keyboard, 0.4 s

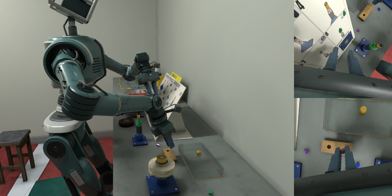R 83 443 842, 35 92 18, 46 -1 -89, 10. L 27 318 1139, 27 87 -41, -83 0 -55, 24. Base. Camera 1320, -1 28 96, 100 3 0

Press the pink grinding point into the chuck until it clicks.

R> a13 r64 w16 q16 x10
